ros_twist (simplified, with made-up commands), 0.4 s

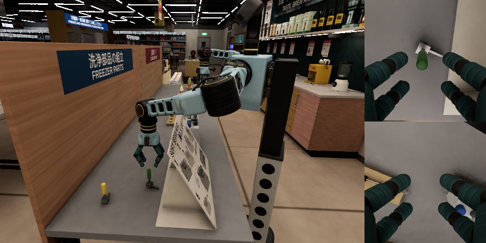R 381 -277 1121, 0 0 -100, -76 65 0, 30, tips 19 -23 131, 19 23 131, -19 23 131, -19 -23 131. L 320 447 940, 0 0 -100, -91 -41 0, 36, tips 19 26 131, 19 -26 131, -19 -26 131, -19 27 131. Base. Camera -111 1039 1375, 41 -84 -34, -90 -44 2

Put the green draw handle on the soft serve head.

right_twist: {linear: {x: 0.001, y: 0.000, z: 0.000}, angular: {x: 0.00, y: 0.00, z: 0.00}}
right_gripper: {position: 0.030}
right_thumb: {thumb_x: 0.000, thumb_y: 0.000, thumb_z: 0.000}
right_index: {index_x: 0.000, index_y: 0.000, index_z: 0.000}
right_middle: {middle_x: 0.000, middle_y: 0.000, middle_z: 0.000}
right_ring: {ring_x: 0.000, ring_y: 0.000, ring_z: 0.000}
left_twist: {linear: {x: 0.001, y: 0.000, z: 0.000}, angular: {x: -0.01, y: 0.00, z: 0.02}}
left_gripper: {position: 0.036}
left_thumb: {thumb_x: 0.000, thumb_y: 0.000, thumb_z: 0.000}
left_index: {index_x: 0.000, index_y: 0.000, index_z: 0.000}
left_middle: {middle_x: 0.000, middle_y: 0.000, middle_z: 0.000}
left_ring: {ring_x: 0.000, ring_y: 0.000, ring_z: 0.000}
cmd_vel: {linear: {x: 0.000, y: 0.000}, angular: {z: 0.000}}
